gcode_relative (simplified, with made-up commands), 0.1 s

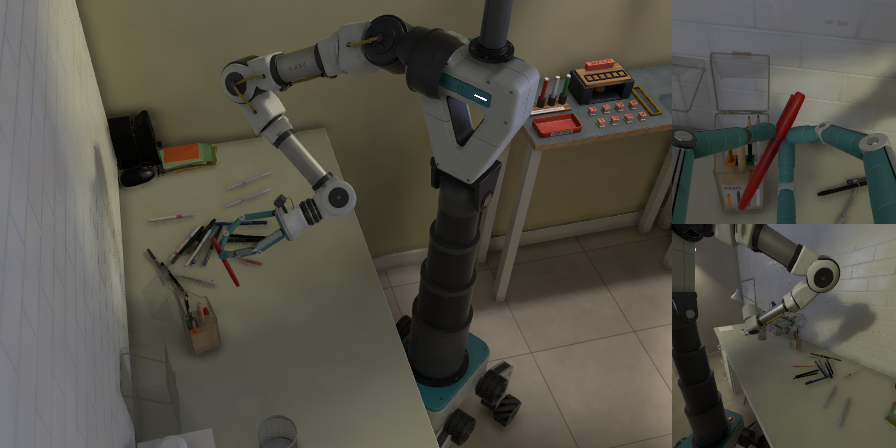R 432 -353 227, 82 -49 -29, -58 -71 -41, 7, tips 0 -15 199, 7 5 198, -3 5 199. Base. Camera 1171 600 1554, -53 -44 -72, -65 76 0

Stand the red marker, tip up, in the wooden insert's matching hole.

G91 G1 X6.4 Y2.3 Z4.9 A-5.4 B-0.7 C2.2 S0.0
